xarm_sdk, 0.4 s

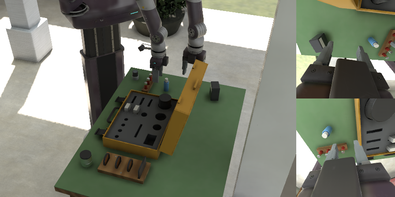R 389 71 122, 0 -1 -100, 68 -73 1, 45. L 473 210 148, 2 -4 -100, -78 -62 1, 67. Base. Camera 1636 -635 1177, -68 36 -64, 47 88 0
right.set_servo_cartesian([389.5, 70.8, 122.0, 179.3, 0.5, 43.0])
right.set_gripper_position(409)
left.set_servo_cartesian([472.9, 209.7, 148.0, 179.6, -2.4, -51.6])
left.set_gripper_position(602)
base.move(0.0, 0.0, 0.0)

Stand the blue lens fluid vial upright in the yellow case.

right.set_servo_cartesian([368.4, 132.2, 103.2, 180.0, 0.3, 43.5])
left.set_servo_cartesian([513.0, 297.6, 117.6, 179.8, -0.1, -32.4])
base.move(0.0, -0.1, 0.0)
